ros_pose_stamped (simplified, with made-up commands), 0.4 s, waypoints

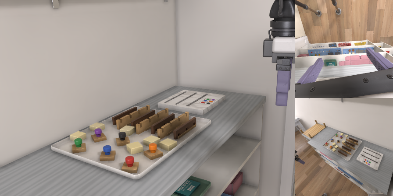R 471 200 237, 0 0 -100, 0 100 0, 110. Base. Camera 444 901 435, 43 -85 -29, -90 -44 -6
pose: {position: {x: 0.4711, y: 0.1999, z: 0.2370}, orientation: {x: 0.000, y: 1.000, z: 0.000, w: 0.000}}
gripper: {position: 0.1100}
base: {forward: 0.0000, left: 0.0000, turn_left: 0.000}

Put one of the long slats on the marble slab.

base: {forward: 0.0085, left: 0.0019, turn_left: -0.003}
